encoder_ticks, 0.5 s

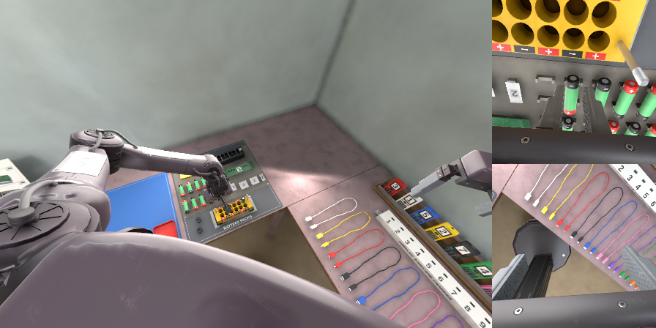R joints -19 129 25 116 -73 33 137, 417 -324 1256, 0 0 -100, 0 -100 0, 110. L joints 57 49 -102 95 -52 -39 -6, 412 263 854, 18 18 -97, -70 71 0, 21. Torso joints 907. Base. Head 20 54. Camera 123 25 1608, 54 20 -81, 34 -94 0
1835,3520,2335,3371,1221,2426,3604,110,2694,2602,893,3125,1454,1605,1982,21,907,0,0,2048,2277,2667

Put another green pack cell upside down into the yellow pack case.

1834,3521,2335,3370,1221,2426,3604,110,2684,2588,886,3100,1479,1609,1961,28,907,0,0,2048,2277,2667
